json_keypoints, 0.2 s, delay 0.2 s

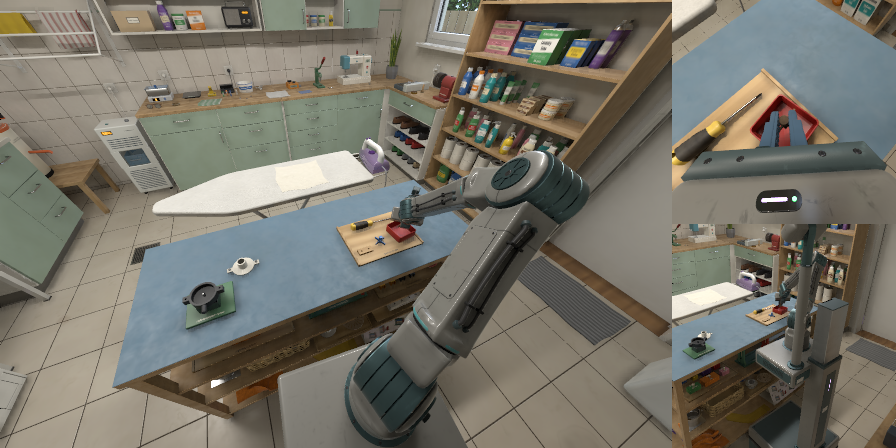R 552 -341 86, 53 -37 -76, -57 -82 0, 13. Base. Head -18 44. Camera 2 125 708, 68 -22 -70, -30 -95 0
{"arm": {"points": [488.0, -297.1, 177.3, 561.4, -328.0, 86.1, 542.8, -354.8, 86.0]}, "base": [0.0, 0.0, 0.000], "head": [-0.308, 0.770]}

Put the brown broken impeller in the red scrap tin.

{"arm": {"points": [487.9, -298.9, 175.1, 557.3, -335.3, 83.7, 545.9, -351.7, 83.7]}, "base": [0.1, 0.1, 0.000]}
